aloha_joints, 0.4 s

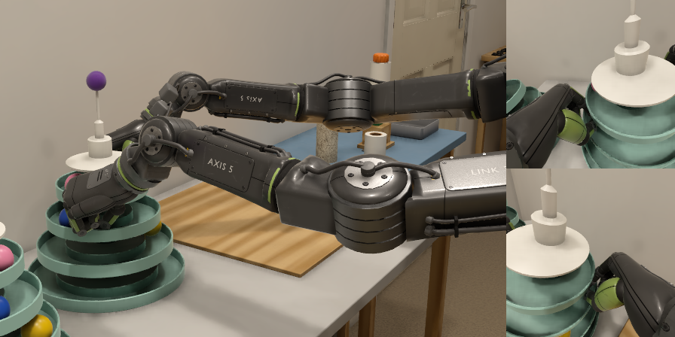R joints 76 24 -59 47 -110 50 -157, 737 -176 114, 11 39 -91, 99 -1 12, 0, tips 16 39 122, 18 50 125, 6 44 71, -10 41 63, -21 40 57. L joints 80 2 -69 41 52 -50 53, 728 -30 112, 13 -39 -91, -99 -8 -11, 0, tips 16 -40 120, 22 -48 124, 6 -45 63, -10 -43 56, -22 -42 51. Torso joints 318. Base. Camera 461 1010 543, 3 -95 -30, -100 -3 1
[1.396, 0.033, -1.198, 0.723, 0.908, -0.866, 0.927, 0.00, 0.016, -0.040, 0.120, 0.022, -0.048, 0.124, 0.006, -0.045, 0.063, -0.010, -0.043, 0.056, -0.022, -0.042, 0.051, 1.331, 0.425, -1.036, 0.826, -1.920, 0.881, -2.743, 0.00, 0.016, 0.039, 0.122, 0.018, 0.050, 0.125, 0.006, 0.044, 0.071, -0.010, 0.041, 0.063, -0.021, 0.040, 0.057, 0.318, 0.000, 0.000, 0.000]

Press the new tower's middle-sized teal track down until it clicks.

[1.379, 0.027, -1.203, 0.706, 0.901, -0.849, 0.923, 0.00, 0.014, -0.045, 0.118, 0.022, -0.042, 0.121, 0.006, -0.045, 0.063, -0.010, -0.043, 0.056, -0.021, -0.042, 0.051, 1.315, 0.418, -1.040, 0.813, -1.921, 0.865, -2.751, 0.00, 0.015, 0.039, 0.122, 0.018, 0.047, 0.123, 0.006, 0.044, 0.071, -0.010, 0.041, 0.063, -0.021, 0.040, 0.057, 0.318, 0.000, 0.000, 0.000]
